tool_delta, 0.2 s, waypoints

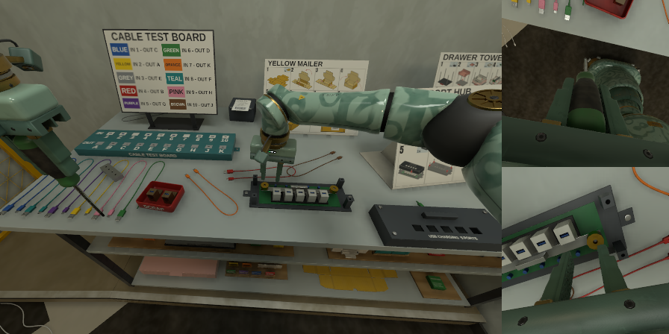R 57 389 386, 0 100 0, -98 0 19, 30. L -307 202 222, 0 100 0, 100 0 -7, 29. Base. Camera 466, 0 68 74, 100 0 0

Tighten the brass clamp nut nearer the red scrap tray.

R502513508501500448500 L500500500500500500490 B500500500
